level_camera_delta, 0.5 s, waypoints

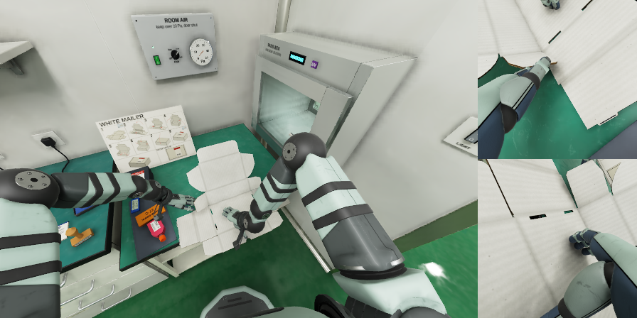R -19 700 279, 3 100 -2, -69 3 72, 81, tips 13 -32 89, 17 110 90, 3 111 91, -11 111 87. L -265 666 323, -24 96 -16, -79 -29 -55, 25, tips 47 -87 63, 22 -120 82, 3 -129 86, -14 -121 82. Base. Camera 1492, 0 71 70, 100 0 0

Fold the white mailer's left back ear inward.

R504512495494499495500t501500499i500500500m502483509r500500500 L567463473489468511501t501500500i501499499m500500500r500500500 B500500500
